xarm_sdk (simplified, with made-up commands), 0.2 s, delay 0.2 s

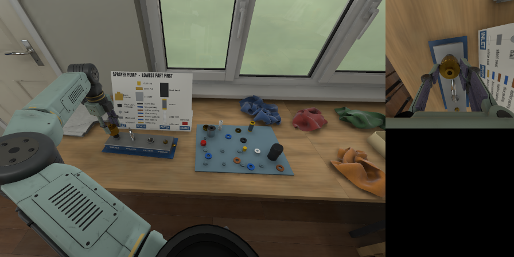R 646 492 849, 0 0 -100, 100 -3 0, 43. Base. Camera 236 18 1320, 70 16 -69, 22 -98 0
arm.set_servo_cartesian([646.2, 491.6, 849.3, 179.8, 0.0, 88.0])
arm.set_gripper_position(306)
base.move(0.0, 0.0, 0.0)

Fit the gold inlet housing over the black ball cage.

arm.set_servo_cartesian([646.5, 491.3, 838.7, 179.8, 0.1, 88.0])
arm.set_gripper_position(228)
